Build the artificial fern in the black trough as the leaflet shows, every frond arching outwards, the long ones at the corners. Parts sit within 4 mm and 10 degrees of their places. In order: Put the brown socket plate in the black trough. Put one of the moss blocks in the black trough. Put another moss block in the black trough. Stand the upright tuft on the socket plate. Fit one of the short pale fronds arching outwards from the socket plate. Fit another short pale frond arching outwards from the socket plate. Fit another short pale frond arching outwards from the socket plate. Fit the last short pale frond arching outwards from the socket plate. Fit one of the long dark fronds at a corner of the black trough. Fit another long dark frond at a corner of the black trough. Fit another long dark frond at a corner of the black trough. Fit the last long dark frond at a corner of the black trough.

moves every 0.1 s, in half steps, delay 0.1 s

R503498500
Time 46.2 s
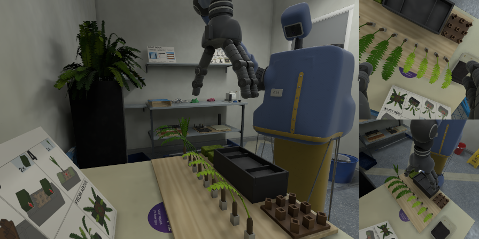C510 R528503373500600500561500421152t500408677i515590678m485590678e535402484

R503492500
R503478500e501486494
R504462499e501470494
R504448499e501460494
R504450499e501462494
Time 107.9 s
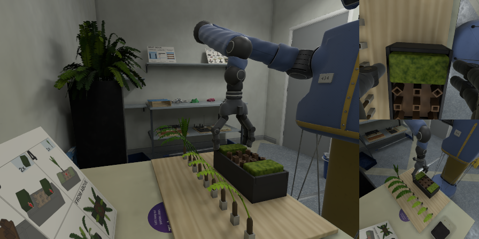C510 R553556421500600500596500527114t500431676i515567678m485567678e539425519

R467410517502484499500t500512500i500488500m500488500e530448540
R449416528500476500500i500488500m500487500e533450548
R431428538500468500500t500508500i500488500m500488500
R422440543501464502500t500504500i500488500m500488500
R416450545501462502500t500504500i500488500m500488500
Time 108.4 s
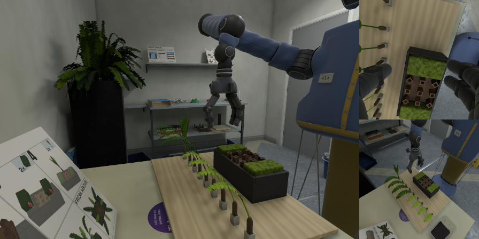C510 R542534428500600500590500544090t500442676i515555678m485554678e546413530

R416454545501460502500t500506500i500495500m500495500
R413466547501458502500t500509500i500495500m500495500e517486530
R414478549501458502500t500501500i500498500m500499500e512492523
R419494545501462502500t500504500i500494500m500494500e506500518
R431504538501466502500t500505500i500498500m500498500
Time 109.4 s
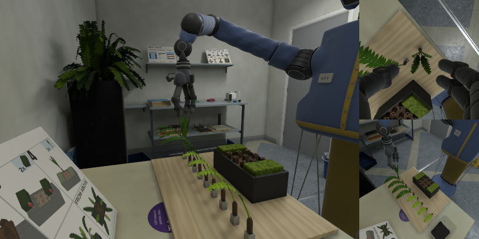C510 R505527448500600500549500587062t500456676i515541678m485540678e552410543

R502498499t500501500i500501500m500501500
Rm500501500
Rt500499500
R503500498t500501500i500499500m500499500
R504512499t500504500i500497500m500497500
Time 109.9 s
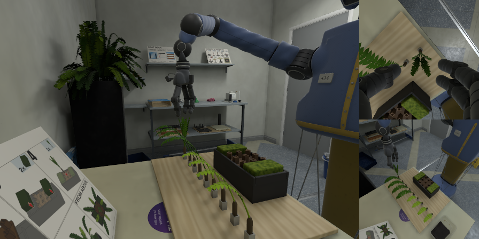C510 R505527448500600500549500587061t500457677i515541678m485541678e552410542

R504528499t500503500
R506542498502500499500
R506546498t500505499i500495499m500496499
R504546499501500502500t500501500i500499500m500499500
R504540499t500504500i500497500m500497500e488522494
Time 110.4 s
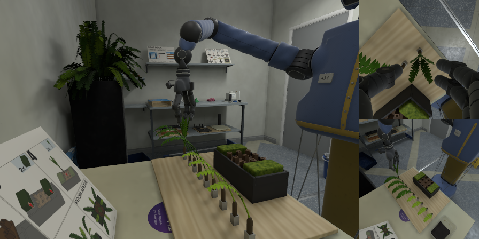C510 R505535448500600501549499587054t500461676i515538678m485538678e549414541

R504536499t500501500i500499500m500500501
R503528498t500500501i500499500m500499500
R503516500t500499500
Rt500499500
hold
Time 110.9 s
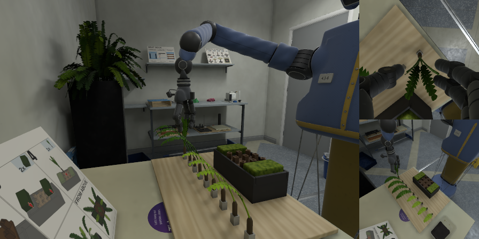C510 R505545449500600501549499587050t500463677i515536678m485536678e547419541

R503496498t500504500i500496500m500496500
Rt500505500i500495500
Rt500505500m500495500
Rt500505500i500495500m500496500
Rt500505500i500495500m500496500
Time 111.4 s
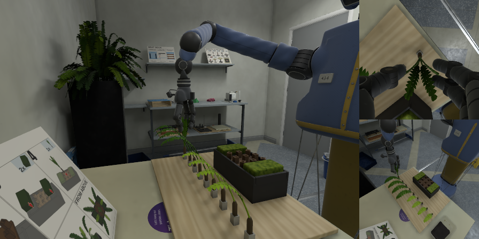C510 R506544448499600501549500587042t500467677i515531678m485532678e547419541

Rt500505500m500496500
Rt500505500i500495500m500496500
Rt500505500i500496500m500496500
Rt500505500i500496500m500496500
Rt500501500i500499500m500501500
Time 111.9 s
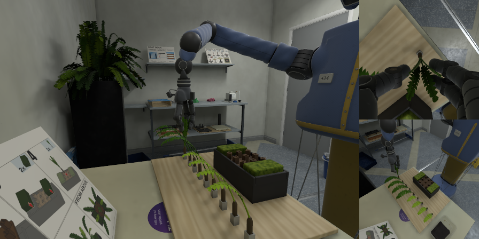C510 R506544448499600501549500587028t500475677i515525678m485526678e547419541

Rt500503498i500498499m500498499
Rt500506498i500495499m500496499
Rt500508497i500494498m500494498
Rt500507498
Rt500507498i500494498m500494499
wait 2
R500484497
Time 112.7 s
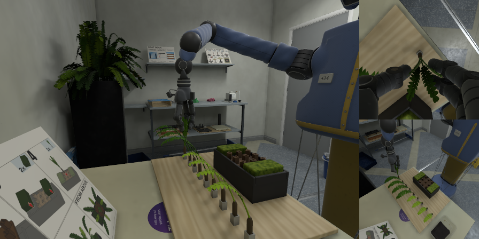C510 R506544448499600501549500587026t500476676i515524678m485525678e547419541

R500470497502500499500
R502458496
R505448496
R510430490e516466498
R521418482e520458493
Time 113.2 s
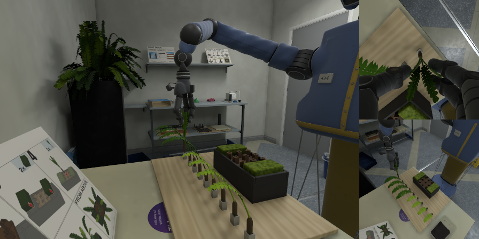C510 R506535448500600501549499587026t500476676i515524678m485525678e549415541

R543426461e516460481
R566444441e506470468
R576462428e500478460
R581474425e498482454
R584478425e498484450
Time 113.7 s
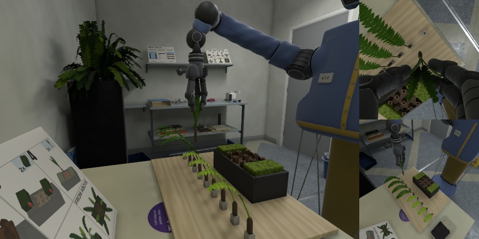C510 R520520435499600501549499587026t500476676i515524678m485525678e552405535

R586476424e498484450
R586478424e497486445
R583478424e498486444
R584482423e498488440
R583490424e495494439
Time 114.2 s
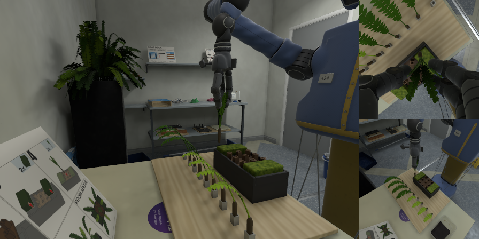C510 R541515415499600502549499587026t500476676i515524678m485525678e552399519

R574506432499498498500e493502440
R560516443e491510447
R543518461e490514463
R527516475e489514478
R516510488e491512492
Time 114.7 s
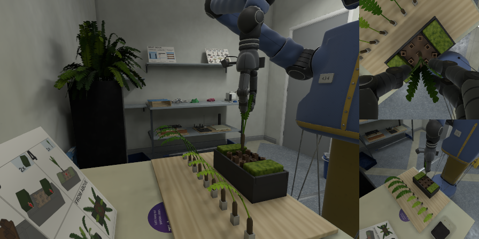C510 R557518400500600502548499588026t500476676i515524678m485525678e551398502

R510504493e495508496
R506500495499498498500
hold
R502498499500500500500
hold
hold
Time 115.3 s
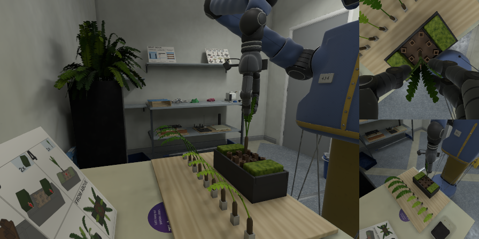C510 R558519399500600501547499588026t500476676i515524678m485525678e551399502

R502502499
R500506500
R500508500
R503508500
R504510499
